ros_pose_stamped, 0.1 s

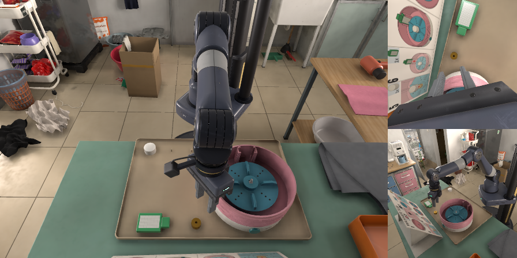R 583 326 121, 12 5 -99, -37 -92 -9, 38. Base. Camera 835 447 652, -59 -38 -71, -56 83 2
pose: {position: {x: 0.5834, y: 0.3261, z: 0.1206}, orientation: {x: -0.979, y: 0.192, z: -0.052, w: 0.037}}
gripper: {position: 0.0382}
base: {forward: 0.0000, left: 0.0000, turn_left: 0.000}

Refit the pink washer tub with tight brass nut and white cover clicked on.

pose: {position: {x: 0.6021, y: 0.3190, z: 0.0814}, orientation: {x: -0.977, y: 0.214, z: -0.011, w: 0.010}}
base: {forward: 0.0002, left: -0.0001, turn_left: 0.000}
